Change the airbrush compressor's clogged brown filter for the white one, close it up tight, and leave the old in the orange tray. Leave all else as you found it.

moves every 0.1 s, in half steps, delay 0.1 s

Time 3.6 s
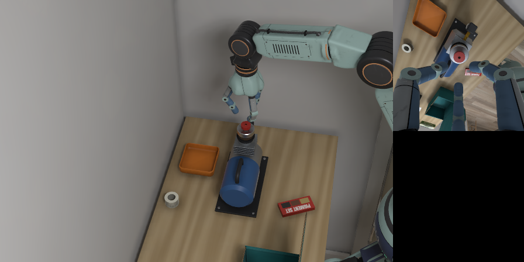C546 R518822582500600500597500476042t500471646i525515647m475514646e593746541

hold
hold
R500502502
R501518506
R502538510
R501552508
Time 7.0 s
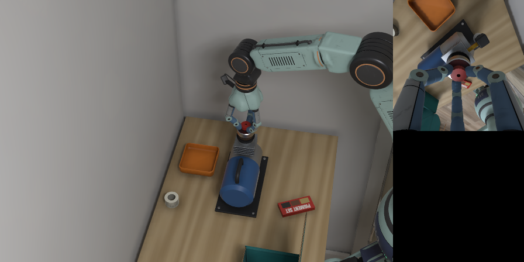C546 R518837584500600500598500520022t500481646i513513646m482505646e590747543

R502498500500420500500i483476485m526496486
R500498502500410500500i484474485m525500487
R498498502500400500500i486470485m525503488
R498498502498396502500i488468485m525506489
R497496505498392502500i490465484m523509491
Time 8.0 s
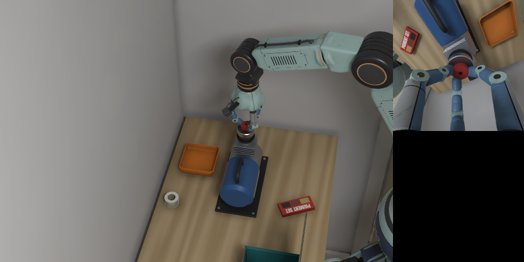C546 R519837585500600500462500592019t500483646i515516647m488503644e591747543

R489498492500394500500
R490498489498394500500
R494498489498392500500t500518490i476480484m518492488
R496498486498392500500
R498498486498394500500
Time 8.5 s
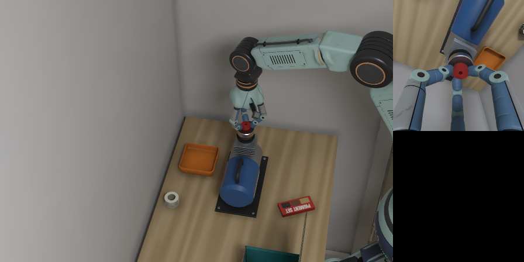C546 R518837585500600500400500510019t500483646i513518646m487501644e590747543

R498498490498394500500i484476487m522498488
R499496492500392500500t500518490i490473489m524502488
R501496492500394500500i492472489m524503488
R503496491500396500500i492471489m525504488
R503496491498394500500
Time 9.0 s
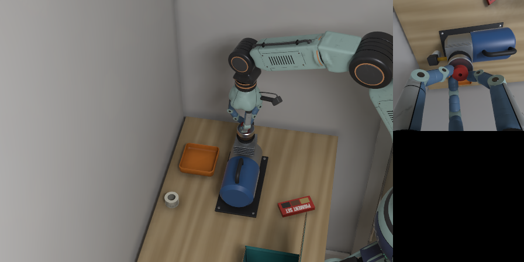C546 R518837585500600500429500429019t500483646i507519645m485497643e590748543

R505496491498394498500t499518490i492470488m525504488
R507498493500392500500
R509498495500394500500t499519490i490469486m525505488
R510498498500394500500
R510498500500394498500
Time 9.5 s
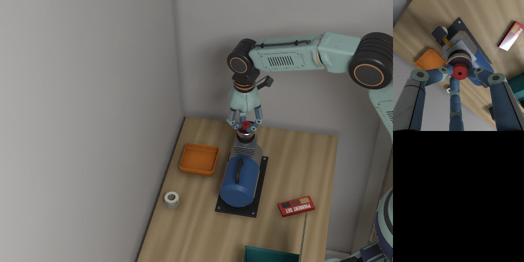C546 R517837583500600500530500404018t500482646i512517646m487500643e590748543

R510498502500416500500
R511498504500460500500
Rt499519490i484470484m522503489
Rt499519490
Rt499519490
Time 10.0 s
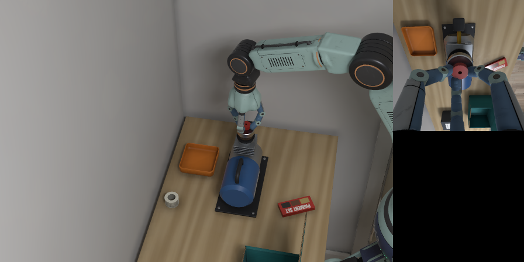C546 R517837583500600500571500429018t500482646i514516647m488501644e590747543

R509498509500504500500t499510496i491484494m511499495
R509498509500508500500t500501500i499500500m501500500
R509500509500522500500t500498500i502501500m498501500
R507500507500542500500t500496500i504502500m498503500
R507500503500566498500t500494499i508501500m495507500
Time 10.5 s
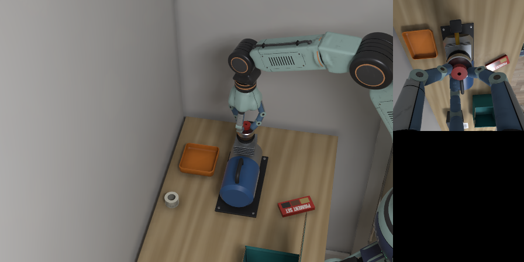C546 R518837584500600500563500422024t500479647i514517647m483501645e590747543

R504500501502590498500t500494499i507498500m494508500
R500500502502602500500t500497500i505497500m494509501
R500500500500604500500i502496500m497509501
R500500500500606500500i501498500m500505501
R500500500500604500500m501502501
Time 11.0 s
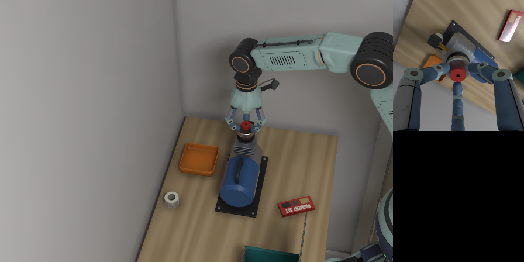C546 R518837584500600500472500404037t500474647i522514647m477513646e590747543

R500500500500606500500i500499500
R500500500500606500500
R500500500500604500500
R500500500500604498500
R500500500500604498500
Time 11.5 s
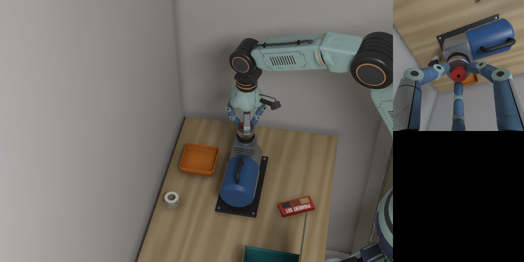C546 R518837584500600500408500461036t500474647i522513647m477513647e590747543

R498500500502606500500
R500500500502606500500
R500500500500604500500
R500502500500604500500
R500502500500604500500
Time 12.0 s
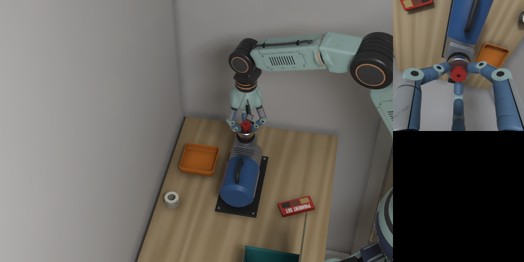C546 R518837584500600500422500563036t500474647i522513647m477513647e590747543

R500500500500604500500
R500500500500604500500
R500500500500604500500
R500500500502606500500
R500500500502606500500
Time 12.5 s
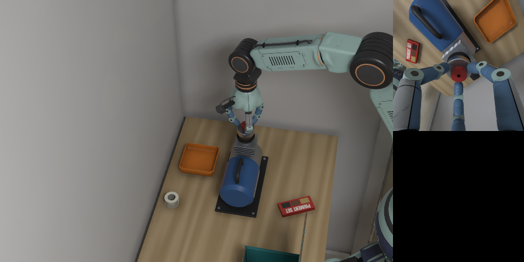C546 R518837584500600500499500600036t500474647i522513647m477513647e590748543

R500500500500606500500
R500500500500606500500
R500500500500606500500
R500500500500606500500
R502500500502604500500
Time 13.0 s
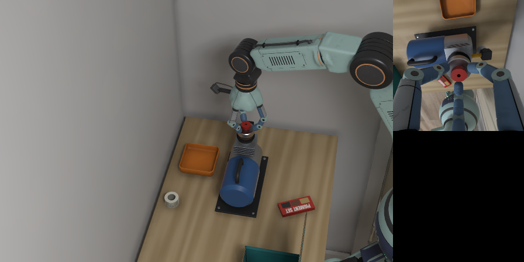C546 R518837584500600500588500547036t500474647i522513647m477513647e590747543

R500500500502604500500
R500500500500604500500
R500500500500580500500
R500500500500540500500
hold
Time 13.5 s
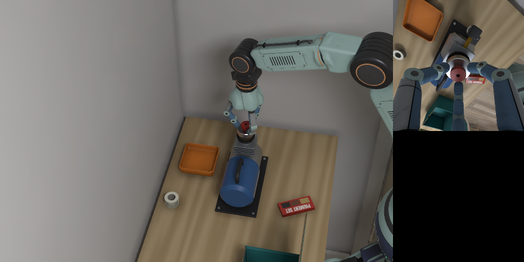C546 R518837584500600500597500474036t500474647i522513647m477513647e590747543

hold
R500500500500500500500t500505500i496497500m504497500
hold
Rt500505500i495497500m504497500
Rt500505500i495497500m505497500
Rt500501500i495497500m505498500
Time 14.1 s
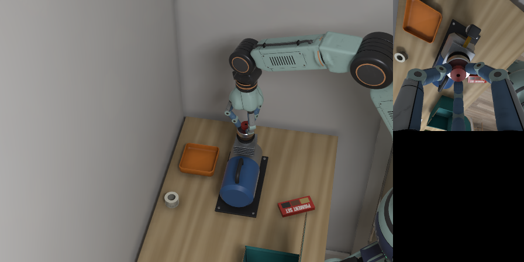C546 R518837584500600500596500474028t500478647i519511647m480511647e590747543

Ri499500500m505498500
Rt500505498i495497497m504498498
Rt500512495i487493493m511494494
Rt500515494i484491491m514492492
Rt500513494m514492492
R500500500500494500500i485490492
R500500500500468500500
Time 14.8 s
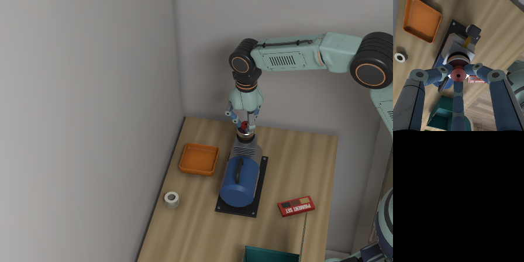C546 R518837584500600500597500475022t500481647i516510646m484509646e590747543

R500498500500436500500
R500498500500412500500
R500498500500402500500
R500498500500398500500t500514494i484489491m516491491
R500498500500396500500t500515493i482488489m518490489
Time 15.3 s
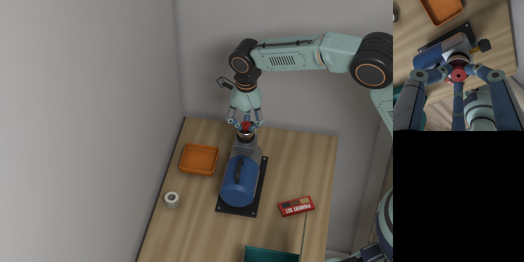C546 R518837584500600500591500542022t500481647i516510646m484509646e590747543

R500498500498396500500t500517492i480487488m520489488
R500498500498394500500
R500498500500396500500
R500498498500396500500
R500498498500394500500
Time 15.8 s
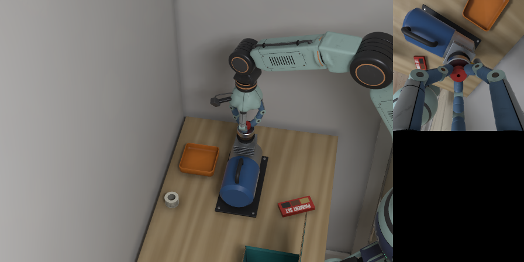C546 R518837584500600500506500600022t500482646i516510646m484509646e590747543

R500498500498396500500
R500496500498398500500
R500496500500396500500
R500498498500396500500
R500496498500396500500
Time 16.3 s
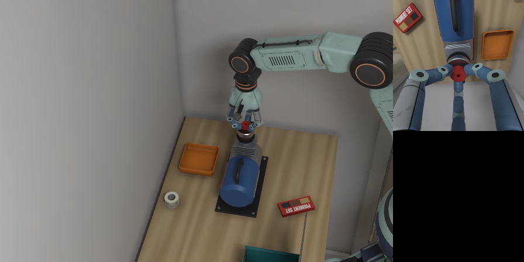C546 R518837584500600500421500561022t500482646i516510646m484509646e590747543

R500496498498396500500
R500496498498394500500
R500496498500396500500
R502496498500396500500
R502496498500394500500
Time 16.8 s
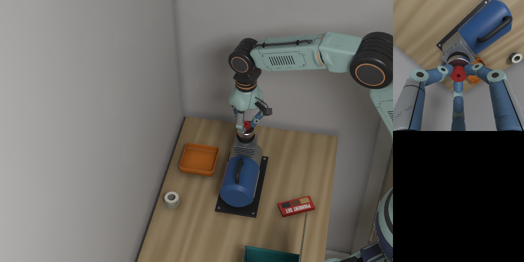C546 R518837584500600500405500468022t500481647i516510646m484509646e590747543

R500496500500396500500
R502496498498396500500
R502496498498396500500
R500496500500396500500i481486488
R502496498500394500500
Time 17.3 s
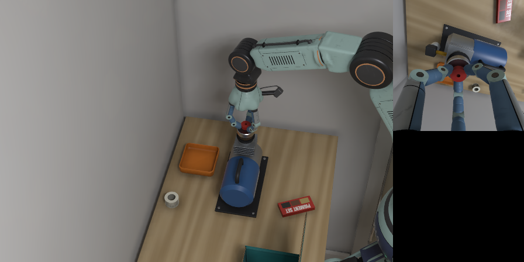C546 R518837584500600500463500407022t500481647i516510646m484509646e590747543

R502496498500394500500
R502496500500398500500
R502494500498396500500
R500494500498402500500
R500496500500440500500
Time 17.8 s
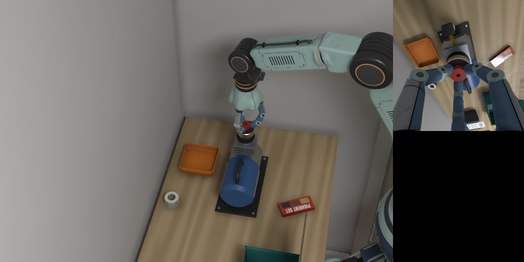C546 R518836584500600500563500422022t500481647i516509647m484509646e590748543

R502496498500478502500
hold
R502496500500500500500
Rt500513494i485490492m515491492
R500496500500504500500t500504499i495496498m505497498
R500496500500512500500t500499500i501500500m499501500
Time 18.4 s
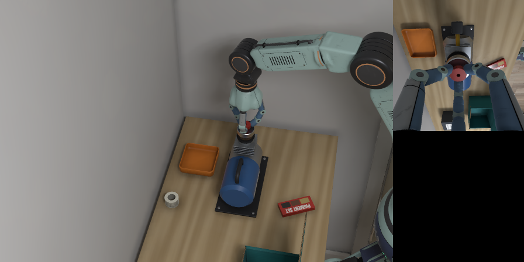C546 R518836584500600500569500428022t500481647i517509647m484510646e590747543

R502496500500530500500t500497500i502501500m497501500
R502498500500552500500t500495499i504503499m496502499
R500500500500578500500t500494499i505504499m494503499
R500500500500596498500i504503500m496502500
R500500500500602498500t500498500i502502500
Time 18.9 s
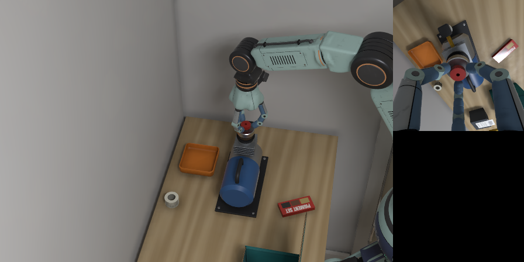C546 R518836584500600500520500402035t500474646i522512646m478513646e590747543

R500502500500604500500
R500502500502606500500t500501500
R500500500502604500500
R500500500500606500500
R500500500500606500500
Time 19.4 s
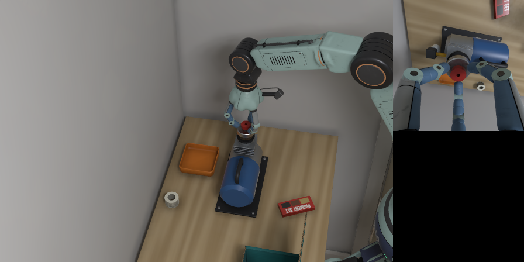C546 R518836584500600500429500429036t500474646i522513647m478513646e590747543

R500500500500604500500
R500500500500604500500
R500502500500604500500
R500502500500606500500
R500500500500604500500
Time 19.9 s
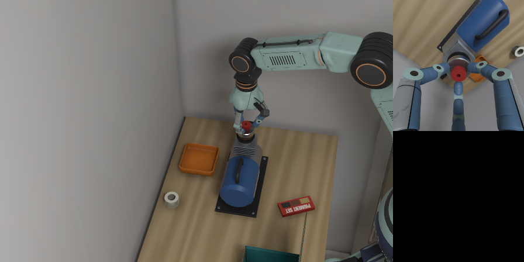C546 R518836584500600500402500519036t500474646i522513647m478513646e590747543

R500500500500606500500
R500500500500604500500
R500500500500606500500
R500500500500604500500
R500500500500604500500
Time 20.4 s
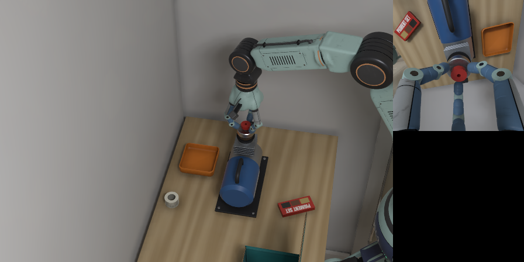C546 R518836584500600500461500592036t500474646i522513647m478513646e590747543

R500500500500606500500
R500500500500604500500
R500502500500604498500
R500502500502604498500
R500500500502606500500
